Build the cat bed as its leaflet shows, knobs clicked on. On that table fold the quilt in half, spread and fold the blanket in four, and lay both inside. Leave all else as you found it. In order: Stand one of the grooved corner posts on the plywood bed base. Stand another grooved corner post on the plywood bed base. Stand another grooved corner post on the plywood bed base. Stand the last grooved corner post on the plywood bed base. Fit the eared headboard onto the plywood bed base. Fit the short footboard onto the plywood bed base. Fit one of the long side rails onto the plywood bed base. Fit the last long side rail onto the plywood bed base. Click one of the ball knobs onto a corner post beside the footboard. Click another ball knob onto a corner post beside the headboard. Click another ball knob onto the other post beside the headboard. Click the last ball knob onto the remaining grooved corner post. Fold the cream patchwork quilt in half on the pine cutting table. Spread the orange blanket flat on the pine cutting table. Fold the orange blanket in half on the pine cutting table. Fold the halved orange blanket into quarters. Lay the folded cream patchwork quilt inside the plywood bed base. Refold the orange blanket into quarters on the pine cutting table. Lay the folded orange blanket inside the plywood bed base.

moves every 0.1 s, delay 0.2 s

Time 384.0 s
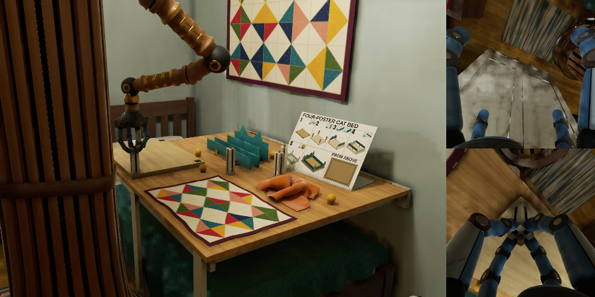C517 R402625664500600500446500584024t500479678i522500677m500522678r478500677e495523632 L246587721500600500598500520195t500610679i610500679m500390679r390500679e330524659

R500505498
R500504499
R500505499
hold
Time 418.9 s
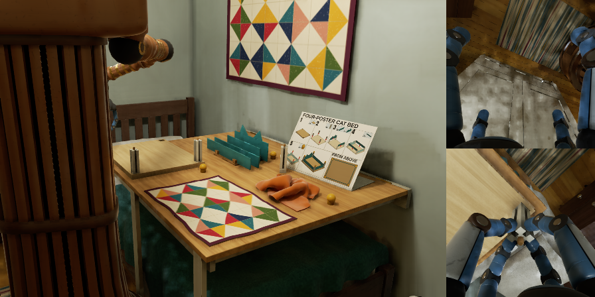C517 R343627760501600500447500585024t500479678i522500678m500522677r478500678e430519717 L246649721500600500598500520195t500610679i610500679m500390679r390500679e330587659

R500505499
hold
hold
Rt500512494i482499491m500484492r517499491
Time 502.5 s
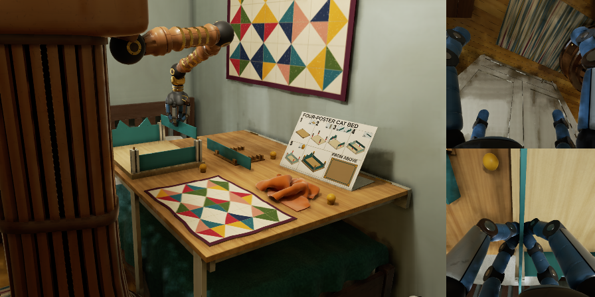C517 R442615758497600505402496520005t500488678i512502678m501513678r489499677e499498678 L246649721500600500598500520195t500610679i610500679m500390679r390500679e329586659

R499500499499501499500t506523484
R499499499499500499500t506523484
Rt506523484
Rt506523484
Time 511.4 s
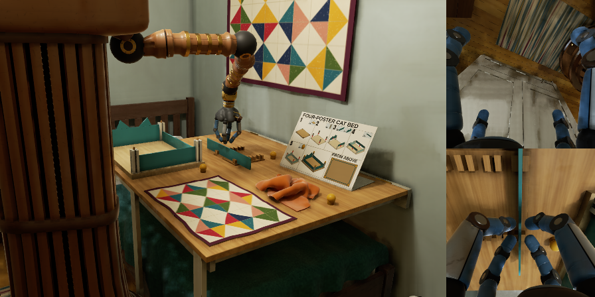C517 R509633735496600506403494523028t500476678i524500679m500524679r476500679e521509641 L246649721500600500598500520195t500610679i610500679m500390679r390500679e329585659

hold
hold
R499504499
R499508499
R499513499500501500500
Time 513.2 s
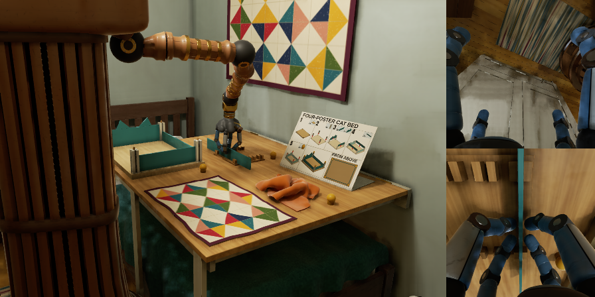C517 R509645735496600506403495524023t500479678i521500679m500521679r478500679e520518643 L246649721500600500598500520195t500610679i610500679m500390679r390500679e329585659

Rt500504501i494500500m500494500r505500500
Rt500504501i494500500m500494500r505500500
Rt500501499i498500498m500497498r502500499
Rt500509493i485500490m499484490r514501491
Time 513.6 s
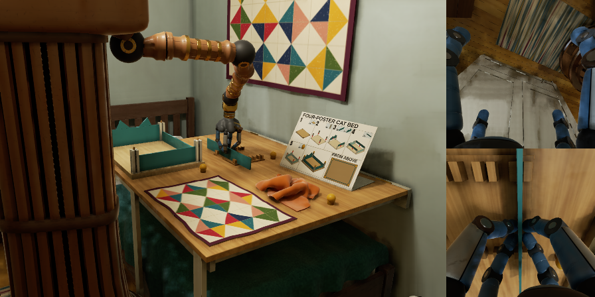C517 R509645735496600506403495524013t500483679i516500680m500515680r483500679e520517643 L246649721500600500598500520195t500610679i610500679m500390679r390500679e329585659

Rt500518488i473499481m499472480r526501482
Rt500523485i467499476m499466475r533502476
Ri469498477m498467475r529504479
Rr527505480
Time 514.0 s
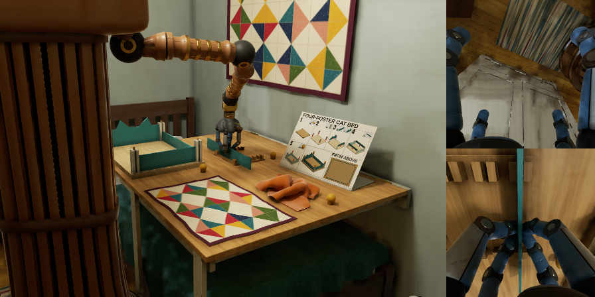C517 R509645735496600506403495524007t500485677i512501677m501512678r488497676e520518643 L246649721500600500598500520195t500610679i610500679m500390679r390500679e329585659

Ri469497477
Ri469496477
R500499499 Le501503504
R500494499r526506481
R499489499
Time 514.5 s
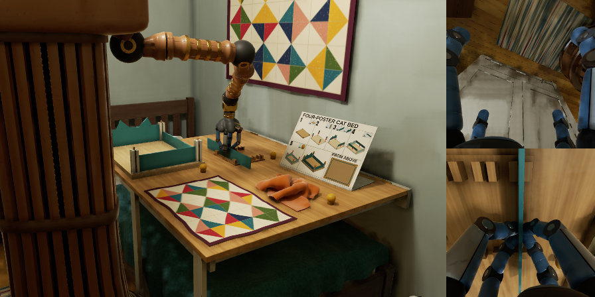C517 R509645735496600506403495524006t500486677i512502677m501512678r489497676e520518643 L246649721500600500598500520195t500610679i610500679m500390679r390500679e329586659

R499481499
R499477498
R500471498i469495477r526507481e501480497 Le500498502
R498469499e500478499
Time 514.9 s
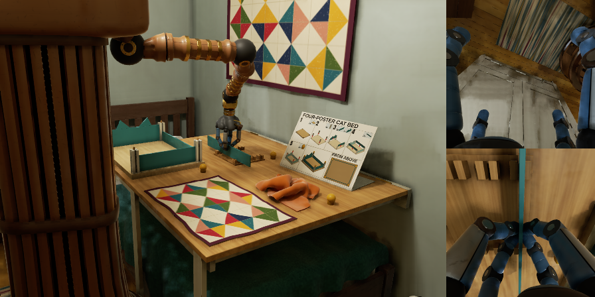C517 R509639735496600506403495524006t500486677i512502677m501512678r489497676e521513641 L246649721500600500598500520195t500610679i610500679m500390679r390500679e329586660

R494468500e500479498
R489470499i469494477r526509481e499480500
R483473498
R477477498
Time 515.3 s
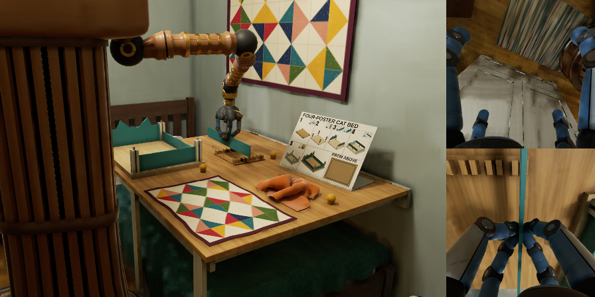C517 R508625735496600506403495524006t500486677i512502677m501512678r489497676e521503639 L246649721500600500598500520195t500610679i610500679m500390679r390500679e329586660

R475477499499499500500t501520486i469493477m497467475r526510482
R475478499e495481507
R475478498
R475478498500499500500
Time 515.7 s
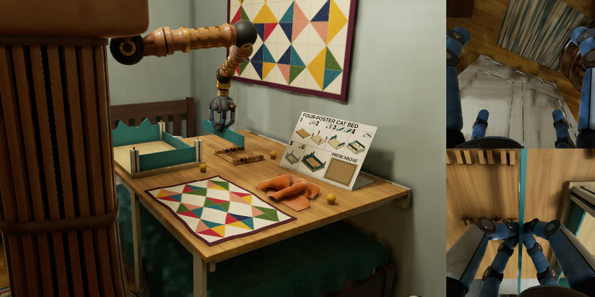C517 R498615735496600506403495523006t500486677i512502677m501512678r489498676e520495640 L246649721500600500598500520195t500610679i610500679m500390679r390500679e329586660

R474481497t501520486i469492477r526511481
R472484497
R470490495e494489510
R468495493e493491512
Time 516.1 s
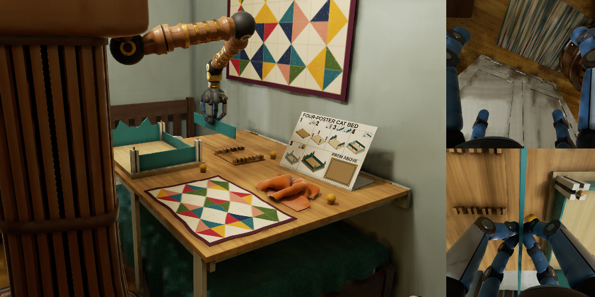C517 R487606734497600506403496522006t500486677i512502677m501512678r489498676e518489641 L246649721500600500598500520195t500610679i610500679m500390679r390500679e330586660

R467499492t501520486i469491477m497467474r525512481e494496512
R467500492e494496512
R468499492e493495513
R468500491t501520486i469490477r525513482e493497513
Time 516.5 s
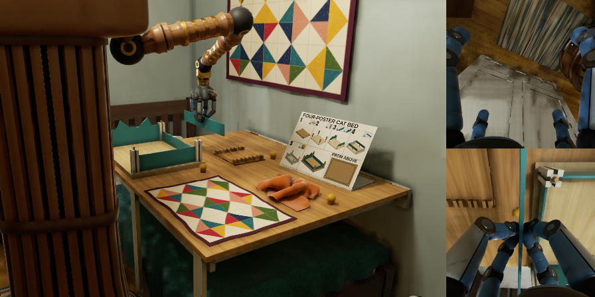C517 R475604733497600506403496522006t500487677i512502677m501512678r489498676e517486645 L246649721500600500598500520195t500610679i610500679m500390679r390500679e330586660

R467500491e493499514
R467500492499499501500e493499515
R467500492
R468500492500500500500
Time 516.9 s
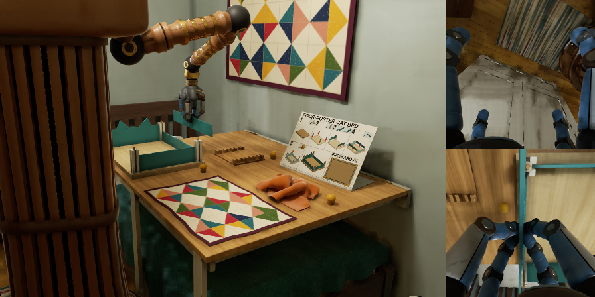C517 R458604729497600506403496522006t500487677i512501677m501512678r489498676e513484652 L246649721500600500598500520195t500610679i610500679m500390679r390500679e330586660

R467500491t501520486i469489477m496466474r525514482
R467500491t501520486r525515482e489498518
R467500492t501520486i469488477e488497519
R467499492t501520486e488499519
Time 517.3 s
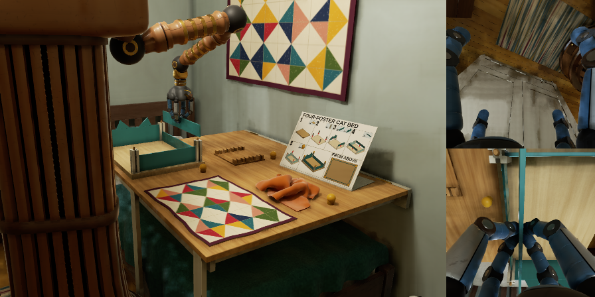C517 R444604727497600505403496522006t500487677i512501677m501512678r489498676e510484659 L246649721500600500598500520195t500610679i610500679m500390679r390500679e330586660

R468499492t501520486r525516482e488502519
R467500491t501520486e486501520
R467500492t501520486
R467500492t502520486i469487477
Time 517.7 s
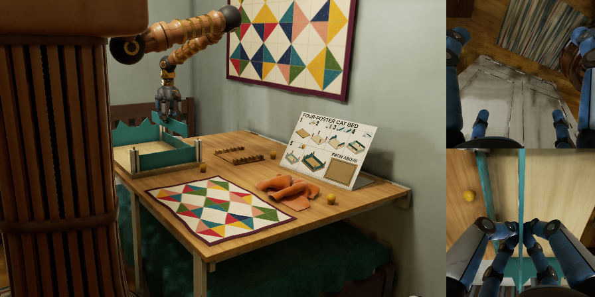C517 R430604724497600505403496522006t500487677i512501677m501512678r488498676e504484667 L246649721500600500598500520195t500610679i610500679m500390679r390500679e330586660

R468500492t502520486
R468501491t502520486r524517482e483501521
R467500491t502520486m495466474e481500522
R467500492t502520486i469487476e480503522
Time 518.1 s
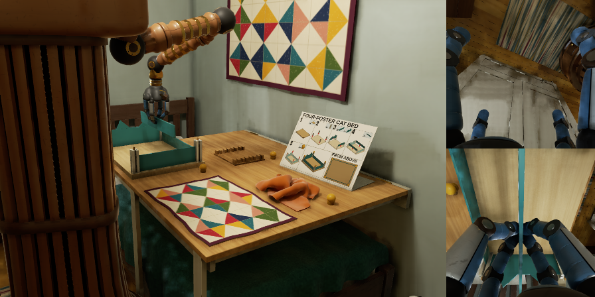C517 R415604721497600505403495522006t500486677i512501677m501512678r488498676e498485676 L246649721500600500598500520195t500610679i610500679m500390679r390500679e330586660

R467500492t502520486e480504521
R468500492t502520486i469486476r524518482e478505521
R468500491t502520486e479504520
R468500491t502520486e477504520
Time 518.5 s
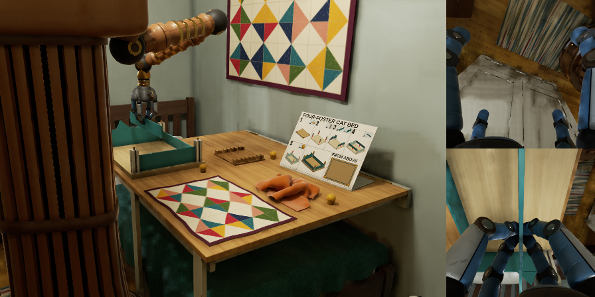C517 R401604719497600505403496522006t500487677i512501677m501512678r488498676e489487686 L246649721500600500598500520195t500610679i610500679m500390679r390500679e330586659

R467500492t502521486e476504520
R467500492t502521486m495466473e476505519
R467501491t502520486i469485476e474505519
R469503492t502520486e474506518
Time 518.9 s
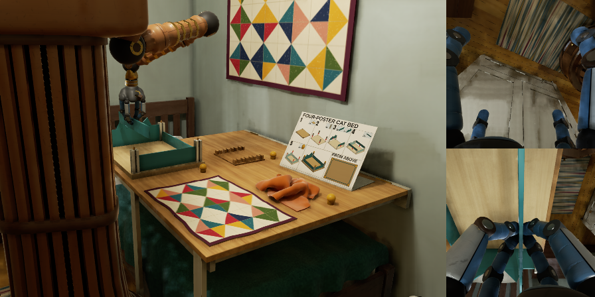C517 R387604716497600505403496522006t500487677i512501677m501512678r488498676e479489695 L246649721500600500598500520195t500610679i610500679m500390679r390500679e330586659

R475509494t502521486e479509515
R482515495t502521486
R489514497t502521486
R494511498t502521486m494466473
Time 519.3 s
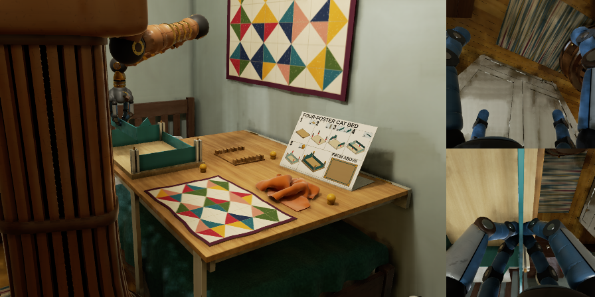C517 R375607713497600505403496522006t500487677i512501677m501512678r488498676e470494702 L246649721500600500598500520195t500610679i610500679m500390679r390500679e330586659

R497506498t502521486i469484476
Rt502521486
Rt502521486
Rt502521486
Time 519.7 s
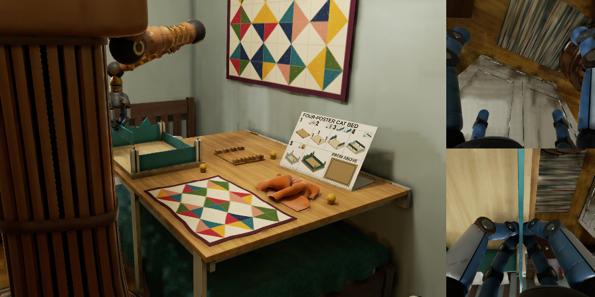C517 R372611713496600505403495522006t500486677i512501677m501512678r488498676e468496704 L246649721500600500598500520195t500610679i610500679m500390679r390500679e330586659

Rt502521486
R499501499t502521486
R499502498t502521486
R499504497t503521486i469483476
R499504497t503521486
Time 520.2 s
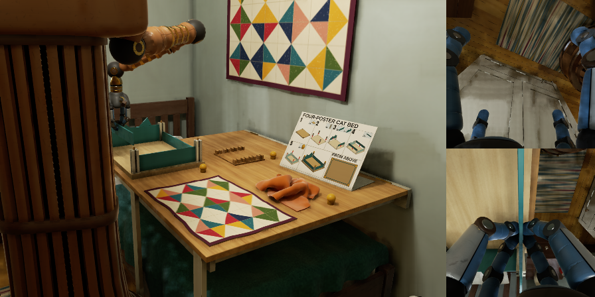C517 R372611713496600505403495522006t500486677i512501677m501512678r488498676e468497704 L246649721500600500598500520195t500610679i610500679m500390679r390500679e330586659

R499503498t503521486
R499502498t503521486
Rt503521485
Rt503521485
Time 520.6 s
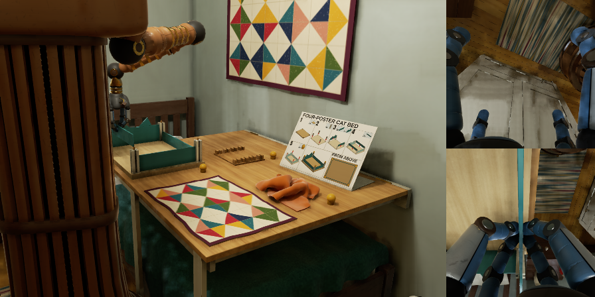C517 R372613713496600505403495522006t500486677i512501677m501512678r488498676e468498704 L246649721500600500598500520195t500610679i610500679m500390679r390500679e330586659

Rt503521485
Rt503521485
Rt503521485m493465472
R499501499500501500500t503521485
Rt503521485
R500501499t503521485
Rt503521485
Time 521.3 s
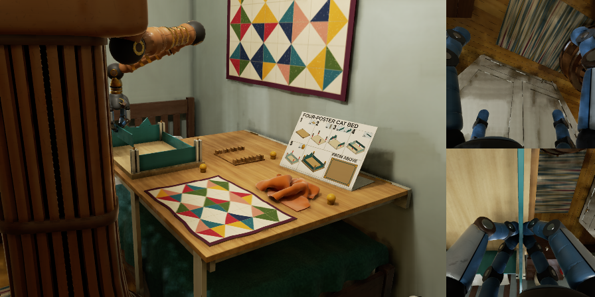C517 R372613713496600505403495523006t500486677i512501677m501512678r488498676e468498704 L246649721500600500598500520195t500610679i610500679m500390679r390500679e330586659

Rt503521485
Rt503521485
Rt503521485
R498500498t503521485
Rt503521485
R499501498t503521485
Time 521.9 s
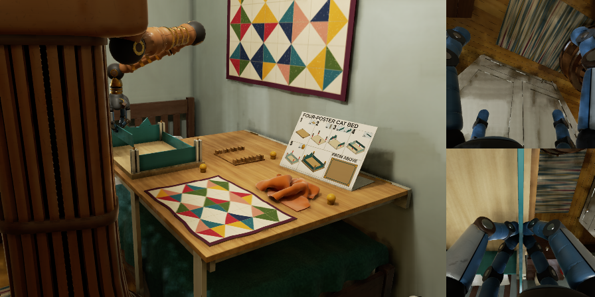C517 R372613713496600505403495523006t500486676i512501677m501512678r488498676e468498704 L246649721500600500598500520195t500610679i610500679m500390679r390500679e330586659

R499502499t503521485
R499503499t503521486
Rt503521486
R500502498t503521485
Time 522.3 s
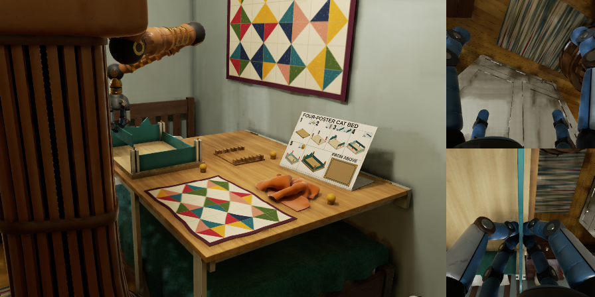C517 R372614713496600505403495523006t500486676i512501677m501512678r488498676e468499704 L246649721500600500598500520195t500610679i610500679m500390679r390500679e330586659

R500503498t503521485i469483475m492465472
Rt503521485
R499501499t504521485
R499501499t504521485
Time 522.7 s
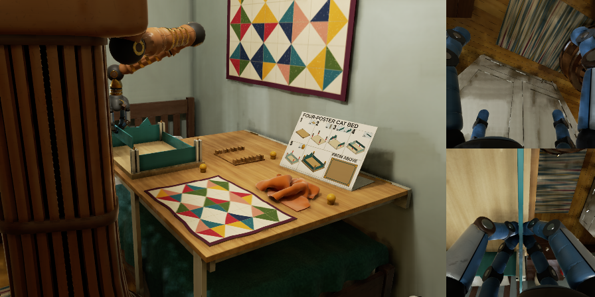C517 R372615713496600505403495523006t500486677i512501677m501512678r488498676e468500704 L246649721500600500598500520195t500610679i610500679m500390679r390500679e330586659

Rt504521485
Rt504521485
Rt504521485
Rt504521485
Rt504522485
Rt504522485
Rt504522485
Rt504521485
Rt504521485m492465471
Rt504522485
Rt504522485
Rt504521485
R500501498t504521485
R500501498501500500500t504522485
Rt504522485
R499500499501500500500t504522485m491465471
R499500498501500501500t504522485
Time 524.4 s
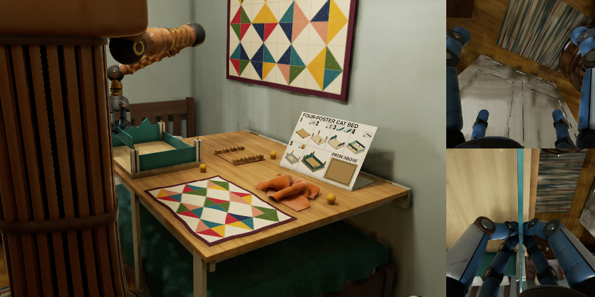C517 R372615713496600506403495523006t500486677i512501677m501512677r488498676e468500704 L246649721500600500598500520195t500610679i610500679m500390679r390500679e330586659

R500500498501500501500t504522485e500496499
R500500499502500501500t504522485
R499500499t504522485
Rt504522485
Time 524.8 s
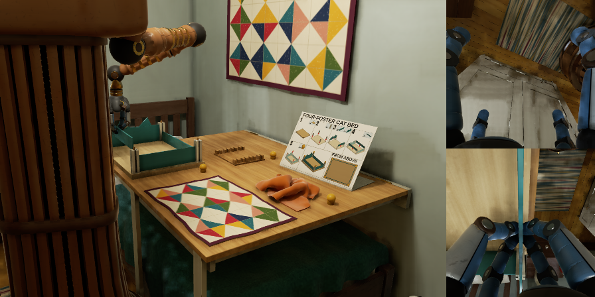C517 R372615712495600507403493523006t500486677i512501677m501512678r488498676e469500704 L246649721500600500598500520195t500610679i610500679m500390679r390500679e330586659

R499500498501500500500t504522485
Rt504522485
Rt504522485
Rt505522485
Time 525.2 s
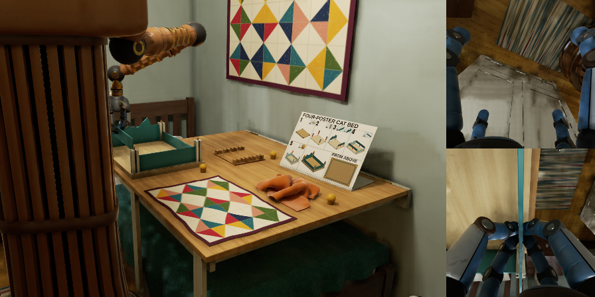C517 R372615712494599509403492522006t500486677i512501677m501512677r488498676e469499704 L246649721500600500598500520195t500610679i610500679m500390679r390500679e330586659

Rt505522485
Rt505522485
R500501499500500501500t505522485
R500501498499500501500t505522485
R500500498499500501500t505522485
R500500498t505522485
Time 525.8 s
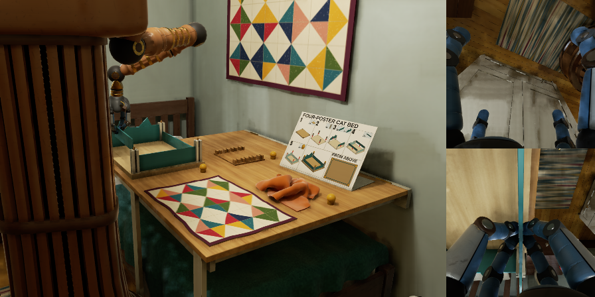C517 R372615712493599509403491522006t500486677i512501677m501512678r488498676e470500703 L246649721500600500598500520195t500610679i610500679m500390679r390500679e330586659

R500500498t505522485
Rt505522485
Rt505522485
Rt505522485
Rt505522485m490464471
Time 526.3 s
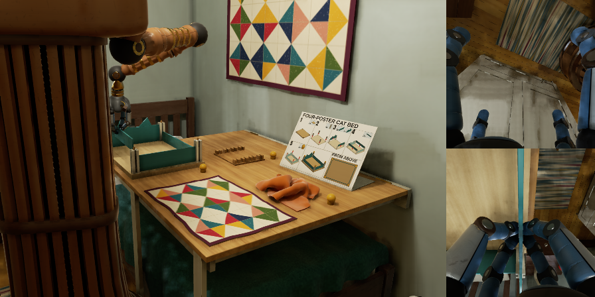C517 R372615712493599508403491522006t500486677i512501677m501512678r488498676e471500703 L246649721500600500598500520195t500610679i610500679m500390679r390500679e330586659

R499502499500499500500t505522485
Rt505522485
Rt505522484
Rt505522484
Rt505522484
Rt505522484
Rt505522484
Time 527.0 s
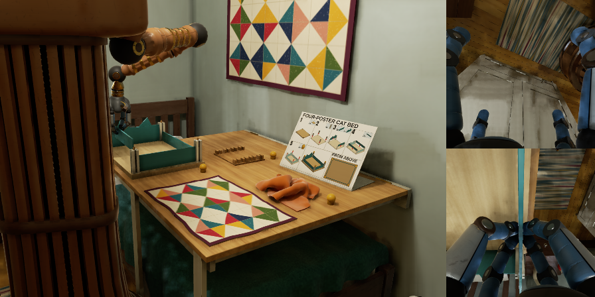C517 R372616712492599508403491522006t500486676i512501677m501512678r488498676e470500703 L246649721500600500598500520195t500610679i610500679m500390679r390500679e330586659

R499501498t505522484
R499502498t505522484
R499503499t505522484m490464470
R500503499499500500500t505522484
R500503499t505522485
R499503499t505522485
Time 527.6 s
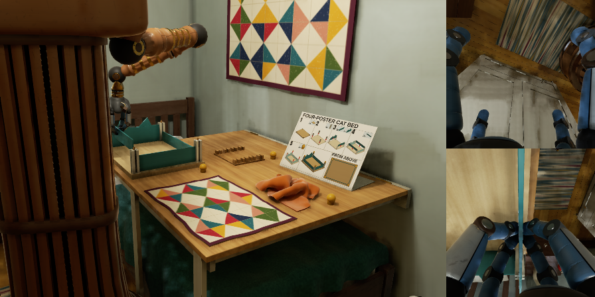C517 R372617712492599507403491522006t500486676i512501677m501512677r488498676e470501703 L246649721500600500598500520195t500610679i610500679m500390679r390500679e330586659

R499502498500500499500t505522484
R499501498t505522484
R499501499t505522484
Rt505522484
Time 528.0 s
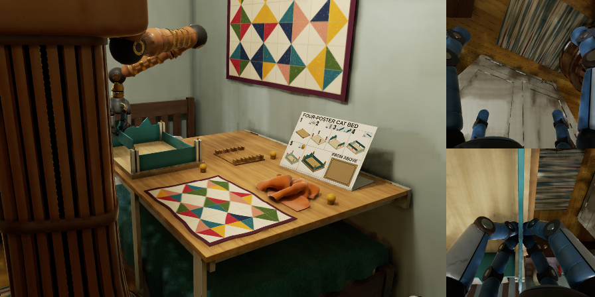C517 R372618712493600507403492522006t500486676i512501677m501512677r488498676e470502703 L246649721500600500598500520195t500610679i610500679m500390679r390500679e330586659

Rt505522484
Rt505522485
R499501499t505522485
R499503499t505522485
R499505499t505522485
R499508499499500500500t505522485
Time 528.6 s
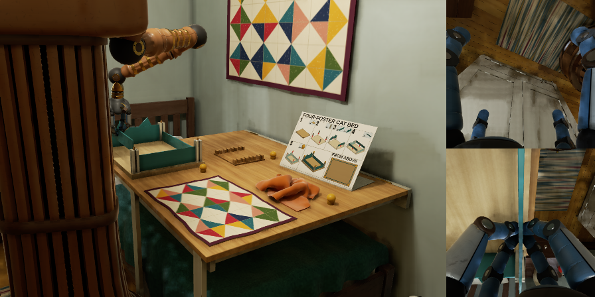C517 R372618712493600507403492522006t500486676i512501677m501512677r488498676e470502704 L246649721500600500598500520195t500610679i610500679m500390679r390500679e330586659

R499510499t505522485
R499511499t506522485
R499512499t506522485e494503503
R499513499t506522485m489464470e494503503
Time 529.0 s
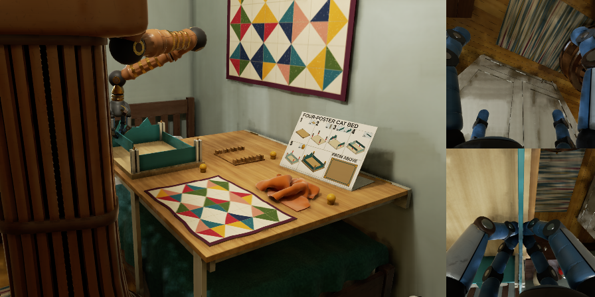C517 R372622712493600506403492522006t500486676i512501677m501512677r488498676e469506704 L246649721500600500598500520195t500610679i610500679m500390679r390500679e330586659

R499512498t506522485e498508501
R500512498t506522485e499509501
R500512499t506522485
R499512499t506522485
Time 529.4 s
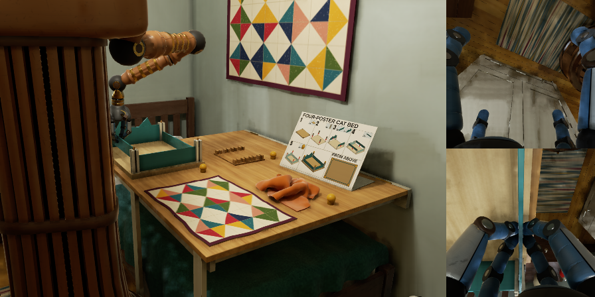C517 R372628712493600506403492522006t500486676i512501677m501512677r488498676e468509705 L246649721500600500598500520195t500610679i610500679m500390679r390500679e330586659

R499514498t506522485
R500512499t506522485
R500512499t506522485
R500512499t506522485
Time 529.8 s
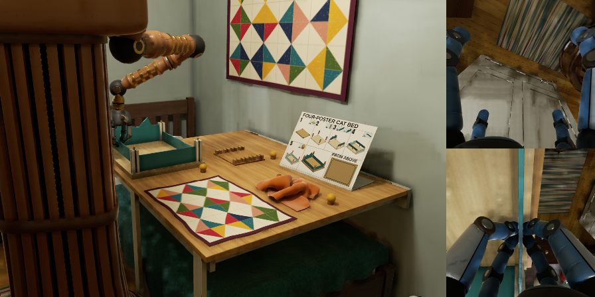C517 R372634712493600506403492522006t500486676i512501677m501512677r488498676e468514705 L246649721500600500598500520195t500610679i610500679m500390679r390500679e330585659

R500512499t506522485
R499512498t506522485
R499512498t506522485
R499511499t506522485e494502503
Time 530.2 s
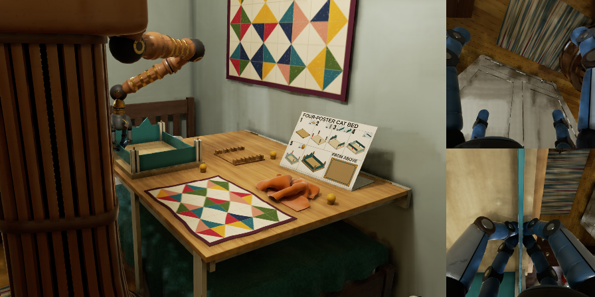C517 R372639712493600506403492522006t500486676i512501677m501512677r488498676e467518705 L246649721500600500598500520195t500610679i610500679m500390679r390500679e330585659

R499508499t506522485e494500503
R499505499t506522485e497501501
R499506499t500520487i469499477m499468476r529502479e499503500
Re500503500
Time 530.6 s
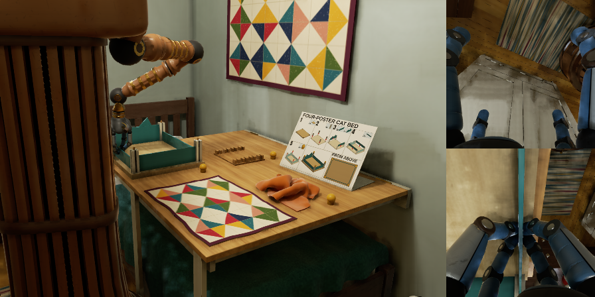C517 R372642712493600506403492522006t500486676i512501677m501512677r488498676e466519706 L246649721500600500598500520195t500610679i610500679m500390679r390500679e330586659

hold
hold
hold
R500503499t500510494i483499490m499483489r515502491
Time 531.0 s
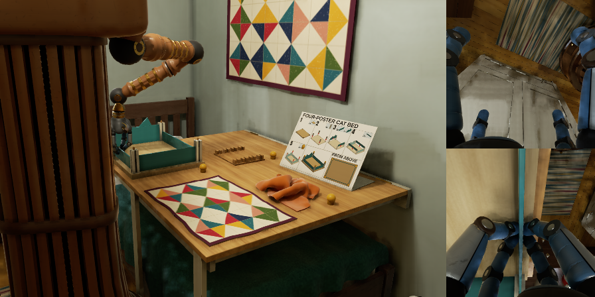C517 R372642712493600506403492522006t500486676i512502677m501512677r489497676e466520706 L246649721500600500598500520195t500610679i610500679m500390679r390500679e330586659

R500501499t500501500i499500500m500499500r501500500
Rt500499500i501500500m500501500r499500500
Rt500499499i501500499m500501499r499500499
R499501498t500498499i501499499m499501499r498500499
Rt500498499i502499499m499501499r498500499
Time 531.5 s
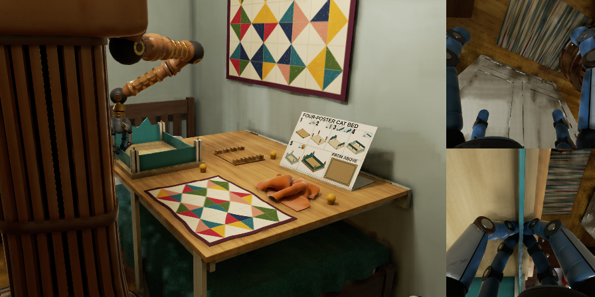C517 R372642712493600506403492522010t500484677i514502678m502514679r487496676e466520706 L246649721500600500598500520195t500610679i610500679m500390679r390500679e330586659

Rt500490501i511499500m499512500r488502501
Rt500481502i520498501m498521500r479503503
Rt500482502i519499502m499519501
Rt500492501i511499501m499511501
